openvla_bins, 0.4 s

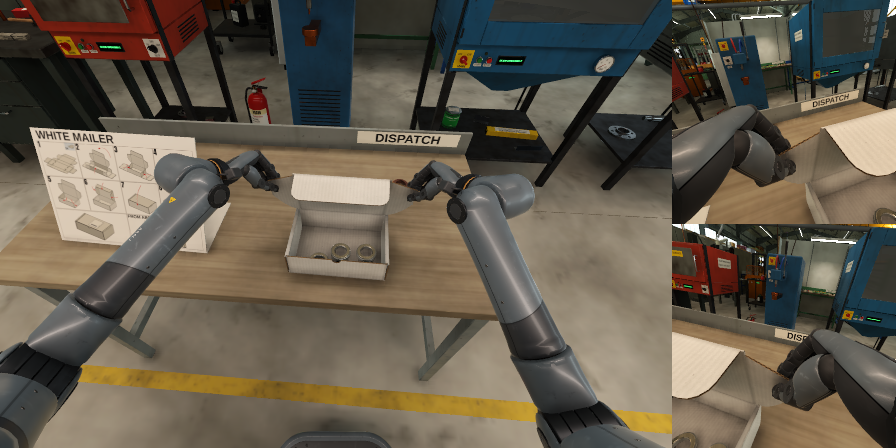R 180 -74 688, -51 35 79, 11 -88 47, 1, tips 17 35 124, 24 53 125, 6 53 125, -13 53 121. L -149 -99 708, 55 42 72, -7 88 -46, 1, tips 17 -36 124, 24 -53 125, 6 -53 125, -13 -52 121. Base. Head 0 50. Camera 1464, 0 -64 -77

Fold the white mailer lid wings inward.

125 135 125 128 149 168 0 130 148 119 127 117 122 128 121 125 129 124 128 130 136 125 126 107 88 1 131 109 120 127 140 122 128 134 125 128 131 128 128 128 128 128 128
